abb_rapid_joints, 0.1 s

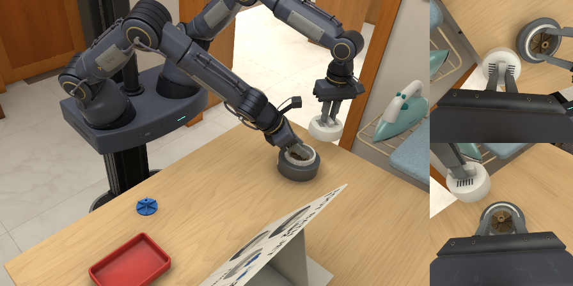R joints -29 58 -2 79 30 14 121, 600 162 922, 41 59 -70, 82 -58 0, 44. L joints -14 47 -34 62 4 73 138, 596 284 970, 0 0 -100, -51 -86 0, 15. Torso joints 499. Base. Camera 1019 -581 1591, -56 54 -63, 68 74 3
T_ROB_R: MoveAbsJ [-28.6,58.5,-2.4,78.7,30.1,13.5,120.9], vmax, fine, tool0;
T_ROB_R: g_MoveTo 44.3;
T_ROB_L: MoveAbsJ [-13.9,47.0,-33.9,61.8,4.3,72.6,138.3], vmax, fine, tool0;
T_ROB_L: g_MoveTo 15.2;
Set_torso [499.0];
Set_base [0.0,0.0,0.0];

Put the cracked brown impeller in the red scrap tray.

T_ROB_R: g_MoveTo 4.3;
T_ROB_L: g_MoveTo 0.0;
Set_base [0.0,-0.1,0.0];
